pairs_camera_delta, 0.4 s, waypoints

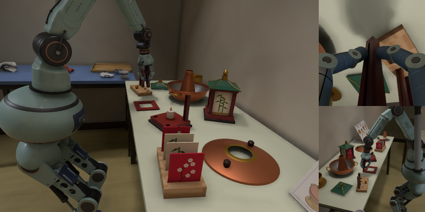R -71 -166 1175, 8 88 47, -73 -27 63, 16, tips 0 -15 147, 14 8 147, -14 8 147. Base. Camera 411, 5 -93 -37

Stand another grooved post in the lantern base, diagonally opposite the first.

position x=+18 y=+37 z=-90 rotation rx=+0.2 ry=+1.4 rz=-4.9 grip=-15 thumb thumb_x=+0 thumb_y=+6 thumb_z=-3 index index_x=-9 index_y=-3 index_z=-4 middle middle_x=+10 middle_y=-6 middle_z=-5 | base forward=+0 left=+0 turn_left=+0.0
